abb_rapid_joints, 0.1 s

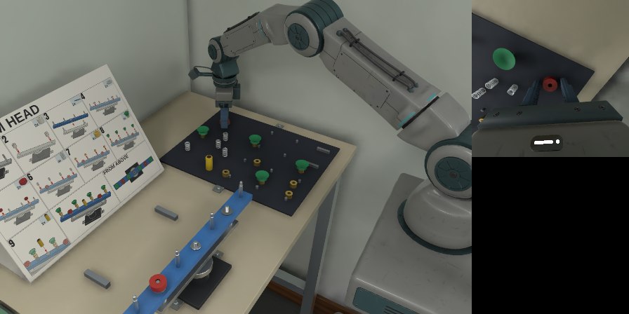R joints 12 63 -12 62 12 57 -53, 691 -204 19, -1 -1 -100, 48 -88 0, 42. Torso joints 566. Base. Camera 97 761 738, 40 -69 -60, -86 -51 2
MoveAbsJ [12.0,62.5,-11.7,61.7,11.8,57.3,-52.8], vmax, fine, tool0;
g_MoveTo 41.7;
Set_torso [565.7];
Set_base [0.0,0.0,0.0];

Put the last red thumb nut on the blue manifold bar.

MoveAbsJ [12.0,62.7,-11.7,61.8,11.8,57.1,-52.8], vmax, fine, tool0;
Set_base [0.0,0.1,0.0];
